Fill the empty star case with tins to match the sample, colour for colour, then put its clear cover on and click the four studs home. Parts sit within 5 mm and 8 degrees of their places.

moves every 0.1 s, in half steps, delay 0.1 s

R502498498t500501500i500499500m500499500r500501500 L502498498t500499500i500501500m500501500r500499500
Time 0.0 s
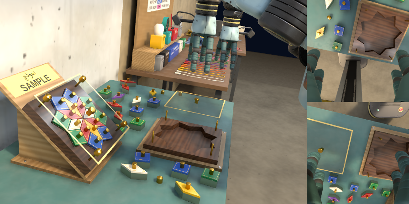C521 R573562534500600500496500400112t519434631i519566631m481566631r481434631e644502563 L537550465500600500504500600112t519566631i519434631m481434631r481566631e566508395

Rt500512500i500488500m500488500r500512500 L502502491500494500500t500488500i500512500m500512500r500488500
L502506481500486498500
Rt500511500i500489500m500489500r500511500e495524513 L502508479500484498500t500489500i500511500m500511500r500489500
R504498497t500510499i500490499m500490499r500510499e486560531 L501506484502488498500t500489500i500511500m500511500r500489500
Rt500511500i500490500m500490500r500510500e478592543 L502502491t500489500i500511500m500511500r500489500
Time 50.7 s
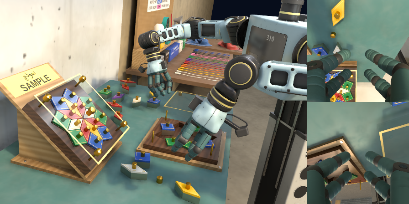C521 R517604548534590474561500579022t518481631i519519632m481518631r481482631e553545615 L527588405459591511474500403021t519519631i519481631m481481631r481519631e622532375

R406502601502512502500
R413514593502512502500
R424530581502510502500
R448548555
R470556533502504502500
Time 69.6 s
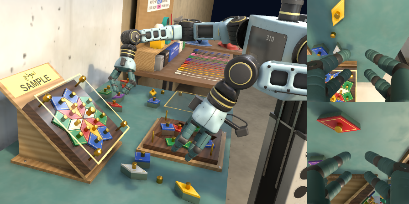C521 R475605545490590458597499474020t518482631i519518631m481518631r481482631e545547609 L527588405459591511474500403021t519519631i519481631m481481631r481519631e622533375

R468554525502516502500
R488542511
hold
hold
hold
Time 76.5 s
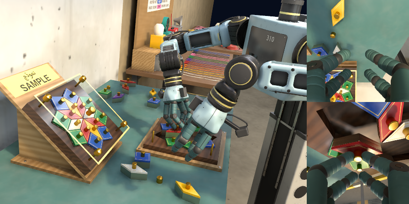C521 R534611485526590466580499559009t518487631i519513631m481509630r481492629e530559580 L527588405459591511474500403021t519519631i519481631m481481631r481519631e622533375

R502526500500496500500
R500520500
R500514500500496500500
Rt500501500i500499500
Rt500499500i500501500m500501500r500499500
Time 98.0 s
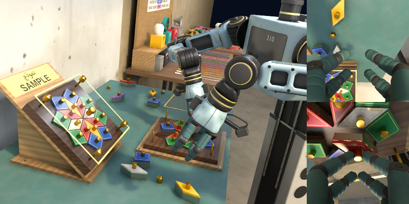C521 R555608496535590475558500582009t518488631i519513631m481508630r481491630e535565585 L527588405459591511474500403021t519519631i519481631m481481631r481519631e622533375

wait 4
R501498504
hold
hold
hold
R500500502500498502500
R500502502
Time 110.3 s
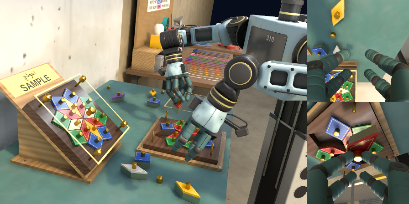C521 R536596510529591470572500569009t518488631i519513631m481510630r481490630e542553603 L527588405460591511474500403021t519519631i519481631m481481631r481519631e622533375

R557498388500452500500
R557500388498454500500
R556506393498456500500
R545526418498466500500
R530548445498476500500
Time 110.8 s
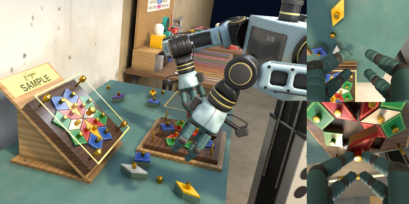C521 R548597487538591481545499589009t518488631i519513631m481510630r481490630e529560575 L527588405460591511474500403021t519519631i519481631m481481631r481519631e622533375

R515562474
R507562493
R502544502
hold
hold
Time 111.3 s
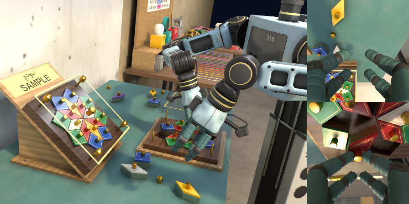C521 R551608482540590484538500593009t518488631i519513631m481510630r481490630e529565567 L527588405459591511474500403021t519519631i519481631m481481631r481519631e622533375

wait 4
R501498504
R499500506
hold
hold
hold
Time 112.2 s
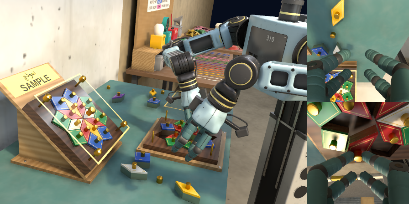C521 R550608482539591484538500592009t518488631i519513631m481510630r481490630e529565568 L527588405459591511474500403021t519519631i519481631m481481631r481519631e622533375

R502500502502496502500
R502500502502492502500
R500502502502492502500
R500504502
R501508504
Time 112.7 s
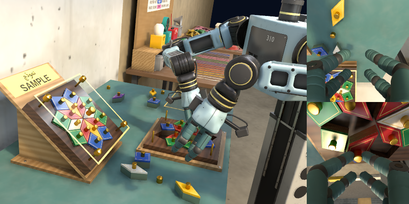C521 R550609482539591486535499594009t518488631i519513631m481510630r481490630e529565567 L527588405459591511474500403021t519519631i519481631m481481631r481519631e622533375

R503512504
R503520504
R500526502 L499500506
R502528500 L491510524
R502526498498498500500 L477522549
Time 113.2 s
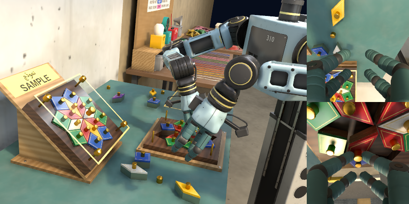C521 R550613482539591486535499594009t518488631i519513631m481510630r481490630e530566566 L527588405459591511474500403021t519519631i519481631m481481631r481519631e622533375

R504520499 L463536579500498500500
R502516500t500502499i500497499 L451546602
Rt500501500i500499500 L446552615
R500498502t500499500i500501500m500501500r500499500 L443552620500498502500e374490534
R501472504t500497500i500503500m500504500r500496500 L443554620500496502500e372498544
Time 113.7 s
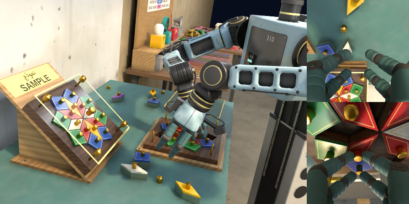C521 R551616482539591486534500594010t518487631i519513631m481510630r481490630e530568566 L518596422460591510475500403021t519519631i519481631m481481631r481519631e607531377

R499444504500502500500t500495500i500505500m500505500r500495500 L443554620e373502556
R489422515500512500500 L445554621
R477416527500524500500t500497500m500503501r500496501 L444552617500498502500
R465430540500536500500m500503501r500496501 L450550596
R459452547500544500500m500503501 L457544570
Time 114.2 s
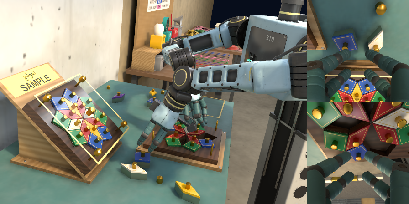C521 R548604484538591483541500591020t518482631i519518631m481515630r481485630e529564569 L506608446460591509477500403021t519519631i519481631m481481631r481519631e581532388

R455472550500548500500 L471530540
R455482552502548498500r500498501
R453486552502548498500
R453488550500548500500m500501501
R451490553500548500500
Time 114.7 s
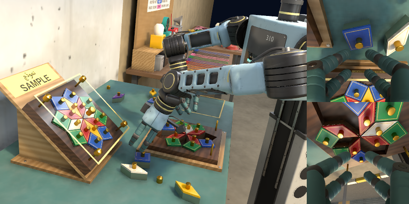C521 R538598494530591471570500572020t518482631i519519631m481517631r481482631e531560584 L501613453459591509477500403021t519519631i519481631m481481631r481519631e572536396

R451488553500548500500
R451488553500548500500
R451488553500548500500
R451488553500548500500
R451488553500548500500
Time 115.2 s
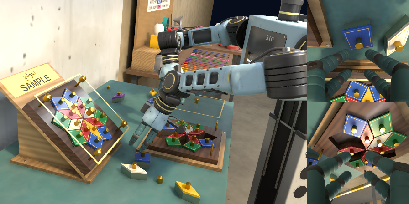C521 R527596505518591462590500543020t518482631i519519631m481518632r481481631e538556597 L501613453459591509477500403021t519519631i519481631m481481631r481519631e572536395

R451488553500548500500
R450488553502548500500
R450488553502548500500
R452488555500548500500
R452488555500550502500
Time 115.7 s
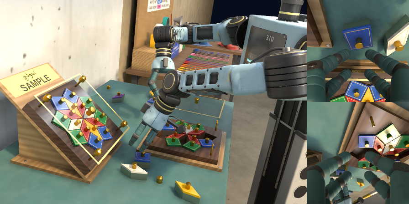C521 R516594516505591458599499510020t518482631i519519631m481518632r481481631e545551607 L501613453459591509477500403021t519519631i519481631m481481631r481519631e572536395

R452488555500550502500
R452488555500548502500
R452488555500548500500
R450488555500548500500
R450488555500548500500
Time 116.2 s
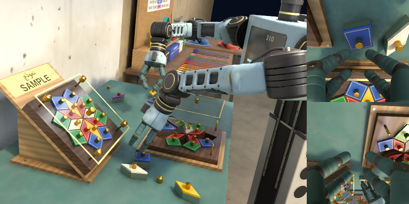C521 R505592528490591459597500475020t518482631i519519631m481518632r481481631e552546614 L501613453459591509477500403021t519519631i519481631m481481631r481519631e572536395

R452488555500548502500
R452488555500548502500
R452488557502550502500
R454488554502548500500
R460488547500542500500
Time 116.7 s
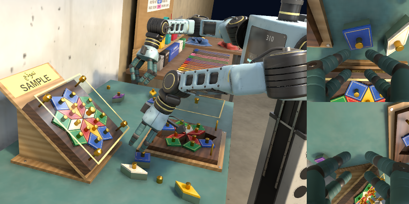C521 R494589539476591465582500443020t518482631i519519631m481518632r481481631e556543617 L501613453459591509477500403021t519519631i519481631m481481631r481519631e572536395

R469490537500532500500
R482494524500520502500
hold
hold
R502498500
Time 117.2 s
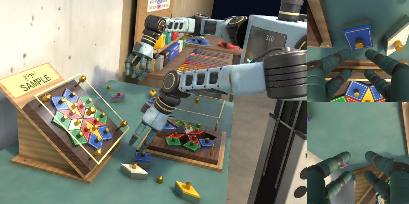C521 R489588546470591470571500429020t518482631i519519631m481518632r481481631e558541618 L500613453459591509478500403021t519519631i519481631m481481631r481519631e572536395

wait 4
R505498495 L503500495
hold
L503500495
hold
hold
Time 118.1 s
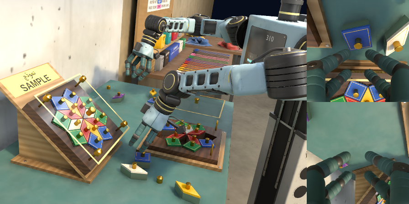C521 R489588545470591470571500429020t518482631i519519631m481518632r481481631e558541618 L501613452459591509478500403021t519519631i519481631m481481631r481519631e573536395

hold
L504510499
L504520499
L504530499e495510505
L504530499e493512507
L504520499e495506505
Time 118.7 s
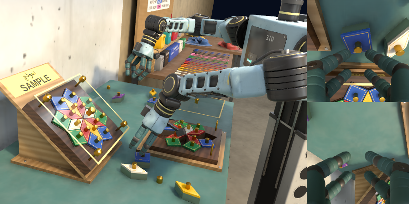C521 R489588545470591470571500429020t518482631i519519631m481518632r481481631e557542618 L501615452459591509478500403021t519519631i519481631m481481631r481519631e572537396

L504510499
hold
Lt500495500i500505500m500505500r500494500
hold
Lt500495500i500505500m500505500
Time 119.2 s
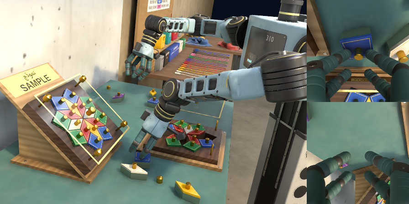C521 R489588545470591470571500429020t518482631i519519631m481518632r481481631e557542618 L501619452459591509477500403020t519518631i519482631m481482631r481518631e572538396

hold
Lt500496499i500505498m500505498r500495498
hold
L502496500t500496498i500505498m500505498r500495498
L502472500t500497499
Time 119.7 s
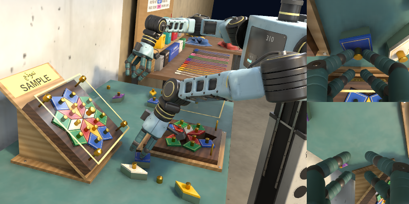C521 R489588545470591470571500429020t518482631i519519631m481518632r481481631e557542618 L501619452459591509478499403010t518513631i519487631m481489630r481511630e572538396

L502442500
L502410500
L505396503e511452492
L513400522500510500500e507454496
L522420547500520500500e497462507
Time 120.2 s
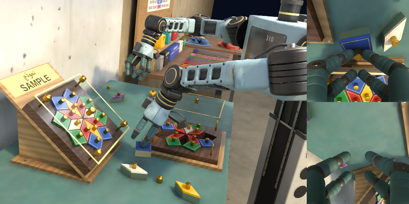C521 R489588545470591470571500429020t518482631i519519631m481518632r481481631e558542618 L501607452459591509478499403010t518513631i519487630m481492629r481508629e574533394

L533450575500534500500e489476515
L541476594500542500500
L544492597502548500500
L543498593502550500500
L543498589502550500500
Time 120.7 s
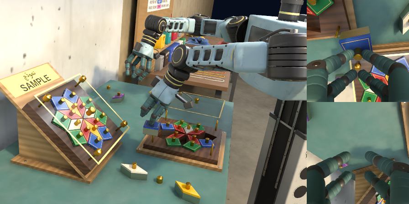C521 R489588545470591470571500429020t518482631i519519631m481518632r481481631e557541618 L507596467461591518457499410009t518513631i519487631m481492629r481508629e572527397

L543500589500550500500
L546500599500550500500
L549504600500546500500e463502550
L539524580502534500500
L526548548502520500500
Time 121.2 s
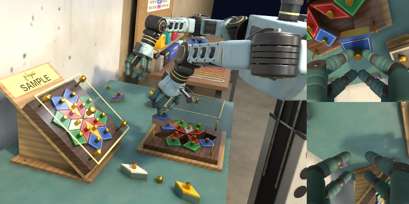C521 R489588545470591470571500429020t518482631i519519631m481518632r481481631e557542618 L515597485469591529430499428009t518513631i519487630m481492629r481508629e565528404

L512562518502510500500
L507562503
L504544497
hold
hold
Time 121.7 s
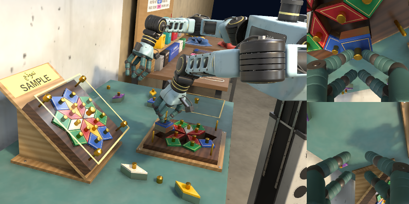C521 R489588545470591470571500429020t518482631i519519631m481518632r481481631e557542618 L519608493474591533422500438009t518513631i519487630m481492629r481508629e562534408

hold
hold
hold
L504498497498500500500
L505500495496502501500
L505502495
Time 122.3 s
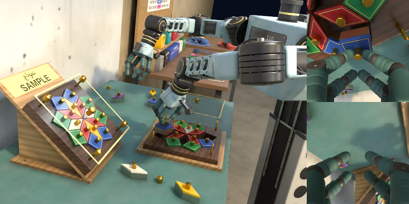C521 R489588545470591470571500429020t518482631i519519631m481518632r481481631e557542618 L519609493474591533422500438009t518513631i519487630m481492629r481508629e562534408

L504504497
L504508499
L504512499
L504520499
L502526498
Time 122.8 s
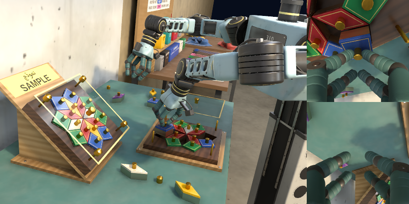C521 R489588545470591470571500429020t518482631i519519631m481518632r481481631e557542618 L519610493474591532421499439009t518513631i519487630m481492629r481508629e562535409

L502528498
L501526496
L502520498
L502514498500500502500i500503499
Lt500499500i500501500
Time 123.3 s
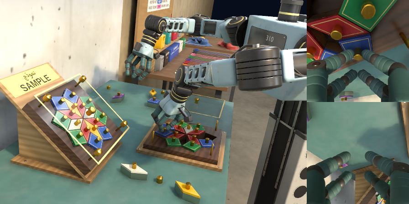C521 R489588545470591470571500429020t518482631i519519631m481518632r481481631e557542618 L519616493474591532421499439009t518513631i519487631m481492629r481508629e562538409

Lt500501500i500499500m500499500r500501500
Lt500503500i500497500m500496500r500504500
Lt500505500i500495500m500495500r500505500
hold
Li500498500m500495501r500505501
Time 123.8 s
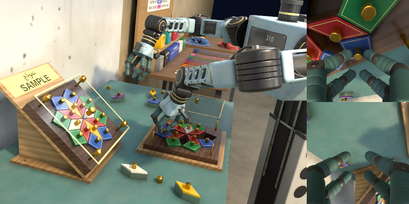C521 R489588545470591470571500429020t518482631i519519631m481518632r481481631e557542618 L519616493473591532421498439017t518516631i519484631m481488629r481511629e562539409

Li500499500m500495501r500505501
Lr500505501
Lm500496501r500504501
hold
Lm500498501
hold
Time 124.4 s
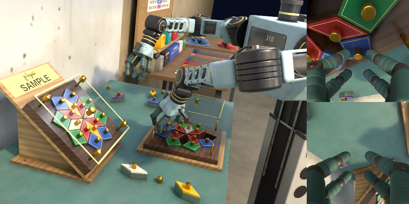C521 R489588545470591470571500429020t518482631i519519631m481518632r481481631e557542618 L519616493473591532421498439020t518518631i519482631m481482631r481518631e562539409

hold
L504474497e498478500
L501448494500498500500e503466495
L492428471500492500500
L482430442500486500500
L472450410500478500500
L463474387500472500500
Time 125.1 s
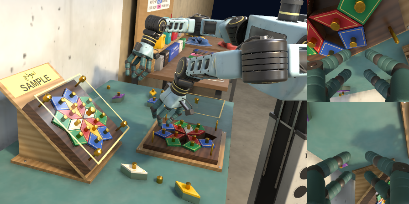C521 R489588545470591470571500429020t518482631i519519631m481518632r481481631e557542618 L518608490472591531423498437020t518518631i519482631m481481631r481518631e564533406

L458492374502468500500
L457498370502468500500e552498445
L457500370500468500500e549498451
L457500370500466500500e547498458
L457498370500466500500e538502468
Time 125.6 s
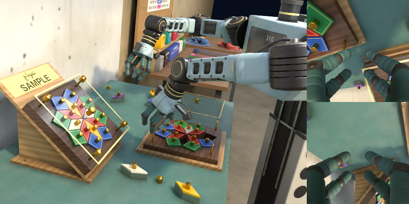C521 R489588545470591470571500429020t518482631i519519631m481518632r481481631e558542618 L509604464466591526439499421020t518518631i519482631m481481631r481518631e574531394

L458502372500466500500e535502472
L457516386500470500500
L457534409500476500500
L462548442500484500500
L470552473
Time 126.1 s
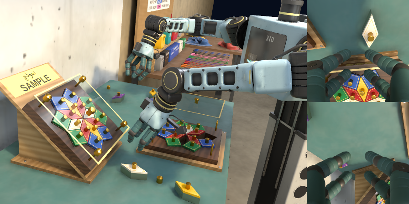C521 R489588545470591470571500429020t518482631i519519631m481518632r481481631e557542618 L500605441462591519456500410020t518518631i519482631m481481631r481518631e581533388

L482538493
hold
hold
hold
L504512501
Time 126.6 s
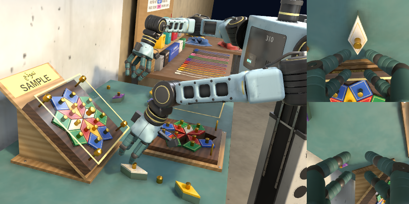C521 R489588545470591470571500429020t518482631i519519631m481518632r481481631e558542618 L495613436461591517461500408020t518518631i519482631m481481631r481518631e579536390

L502524502
L504532501
L504530501
L504520501
hold
